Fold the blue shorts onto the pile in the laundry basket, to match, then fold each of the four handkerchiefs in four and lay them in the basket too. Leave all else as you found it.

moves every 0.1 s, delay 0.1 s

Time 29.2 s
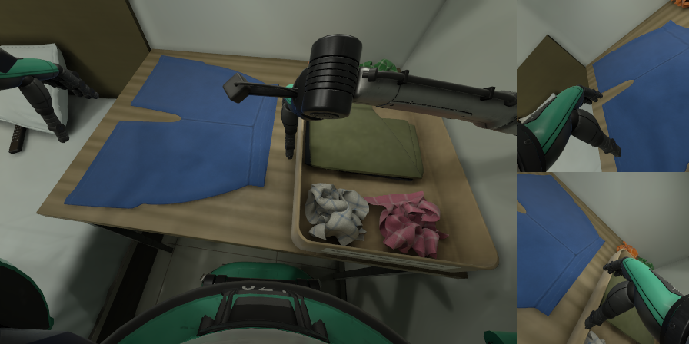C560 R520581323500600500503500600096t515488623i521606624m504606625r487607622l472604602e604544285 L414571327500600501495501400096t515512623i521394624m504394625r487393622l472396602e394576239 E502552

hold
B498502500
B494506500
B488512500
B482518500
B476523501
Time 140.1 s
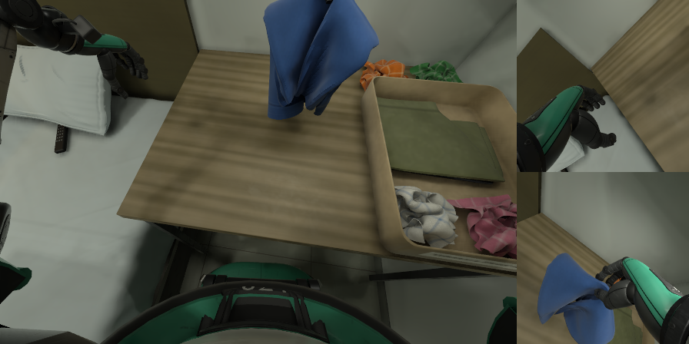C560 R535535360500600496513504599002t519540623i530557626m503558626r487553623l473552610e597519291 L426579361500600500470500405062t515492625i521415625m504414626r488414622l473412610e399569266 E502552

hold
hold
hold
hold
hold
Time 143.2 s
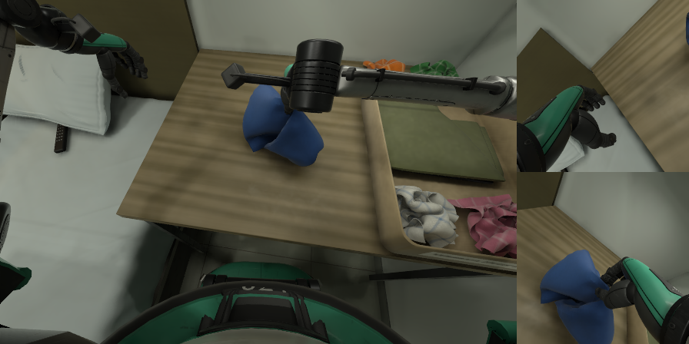C560 R521579336502598519513480597001t518542623i520560626m504557625r487551622l473552610e602539287 L426579361500600500470500405062t515492625i521415625m504414626r488414622l473412610e399569266 E502552

R498520483503500499500e498508499
R498520483503500499500e498508499
R497520483503500499500e497510499
R498520484503500500500e496511499
R498519486503500500500
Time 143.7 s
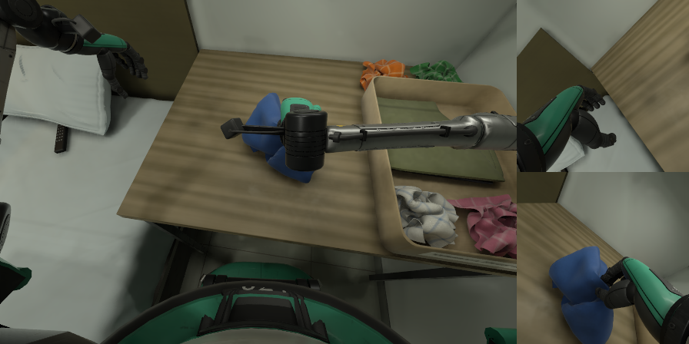C560 R520590328504597525512474596001t518542623i520560626m504557625r487551622l473552610e601545286 L426579361500600500470500405062t515492625i521415625m504414626r488414622l473412610e399569266 E502552

R499519487502500499500
R499518488502500499500
R499518487503501499500
R498518487503500500500
R498518488503500500500
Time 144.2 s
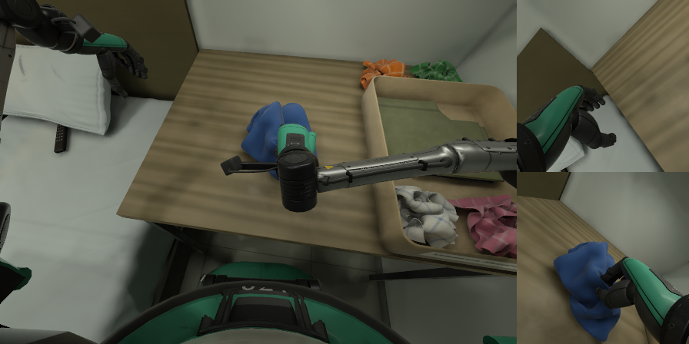C560 R519600321504595530513469594001t518542623i520560626m504557625r487551622l473552610e599551286 L426579361500600500470500405062t515492625i521415625m504414626r488414622l473412610e399569266 E502552

R499517489503500499500e495508500
R500511492
R500504497500500500500
hold
hold
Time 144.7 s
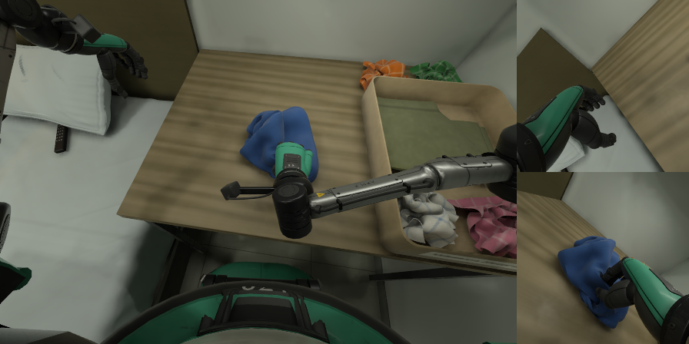C560 R518607317505594534512466593001t518542623i520560626m504557625r487551622l473552610e597554285 L426579361500600500470500405062t515492625i521415625m504414626r488414622l473412610e399569266 E502552

hold
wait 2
R501490505499500500500
R501479510498500500500
R501473512498500501500
R501473512498500501500e505484503
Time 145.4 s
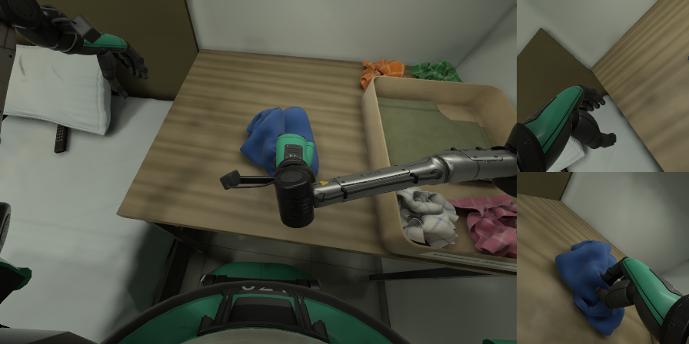C560 R519601319505595532512468594001t518542623i520560626m504557625r487551622l473552610e598553286 L426579361500600500470500405062t515492625i521415625m504414626r488414622l473412610e399569266 E502552

R501472512498500500500
R501472512498500500500
R502473512498500501500
R502473512498500501500
R502473512498500500500
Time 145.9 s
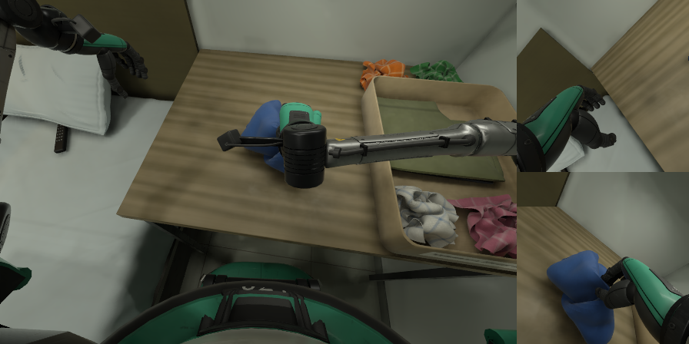C560 R519587325503596528512471595001t518542623i520560626m504557625r487551622l473552610e601545287 L426579361500600500470500405062t515492625i521415625m504414626r488414622l473412610e399569266 E502552

R501472513498500500500e500485503
R501471515498501500500e500483504
R501470517498501501500
R502470517498500501500
R502470518498500500500
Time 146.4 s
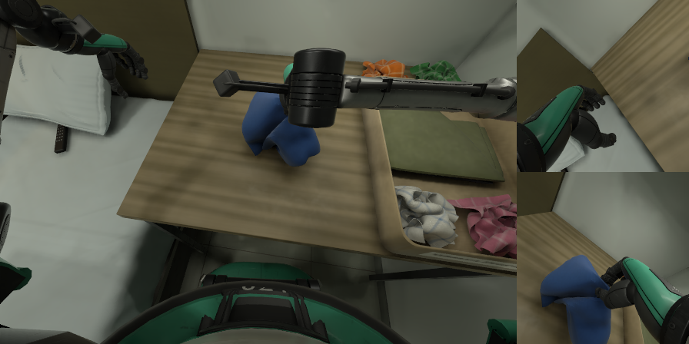C560 R520573333503597524513476596001t518542623i520560626m504557625r487551622l473552610e601538288 L426579361500600500470500405062t515492625i521415625m504414626r488414622l473412610e399569266 E502552

R502469518498500500500
R502469517
R502469517499500501500e497484503
R502469518499500501500
R502469518498500501500
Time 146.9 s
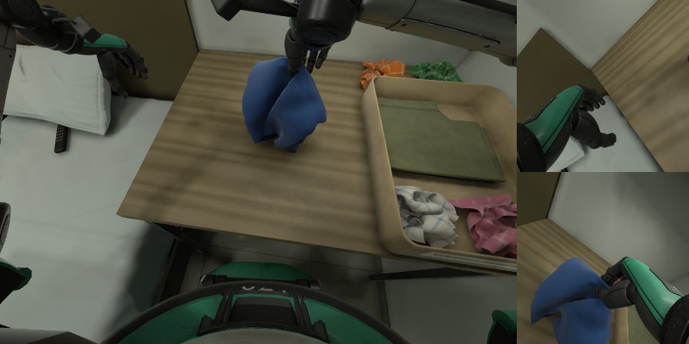C560 R521557342503598521513479597001t518542623i520560626m504557625r487551622l473552610e600531289 L426579361500600500470500405062t515492625i521415625m504414626r488414622l473412610e399569266 E502552

R502470517
R502469517499500500500
R502470518499500500500
R503478522
R504487526e493491503
